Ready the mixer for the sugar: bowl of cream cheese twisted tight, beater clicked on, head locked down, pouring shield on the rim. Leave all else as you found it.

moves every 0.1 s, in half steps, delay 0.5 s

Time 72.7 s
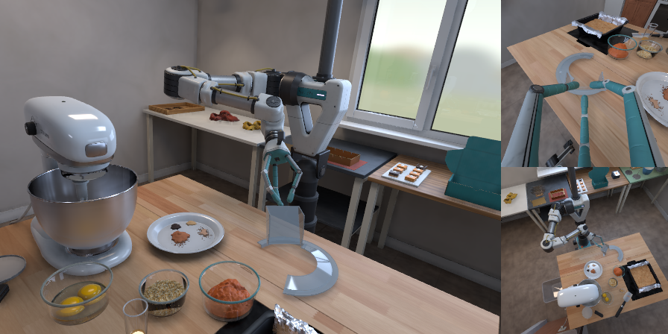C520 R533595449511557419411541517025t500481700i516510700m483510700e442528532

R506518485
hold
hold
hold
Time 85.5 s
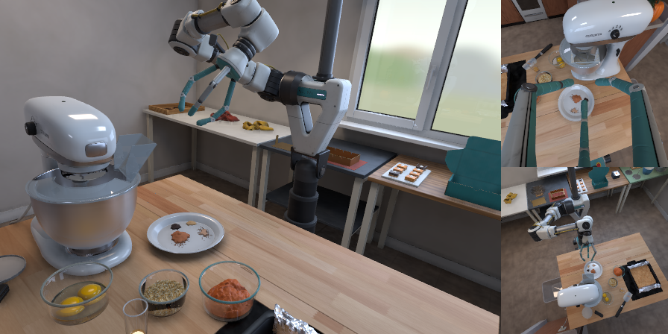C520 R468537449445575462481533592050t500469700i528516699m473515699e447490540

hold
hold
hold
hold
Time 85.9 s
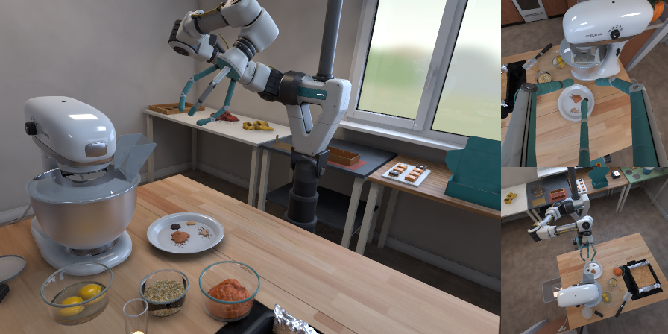C520 R468537449445575462481533592050t500469700i528516699m473515699e447490540

done
